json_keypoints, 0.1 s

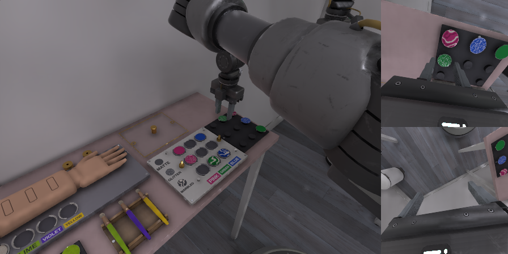R 505 -279 229, 0 0 -100, 0 100 0, 110. L 563 71 42, 0 0 -100, -96 -29 0, 43. Base. Camera 20 497 521, 69 -37 -63, -45 -89 2
{"right": {"points": [505.6, -279.0, 349.2, 505.5, -343.9, 229.2, 505.5, -213.9, 229.3]}, "left": {"points": [563.2, 71.3, 161.9, 533.1, 61.6, 41.9, 593.6, 80.1, 41.9]}, "base": [0.0, 0.0, 0.000]}

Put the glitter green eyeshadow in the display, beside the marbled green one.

{"right": {"points": [505.8, -279.1, 349.1, 505.7, -344.1, 229.1, 505.7, -214.1, 229.1]}, "left": {"points": [563.4, 71.1, 149.7, 533.4, 61.5, 29.7, 593.9, 80.0, 29.7]}, "base": [0.2, 0.0, 0.000]}
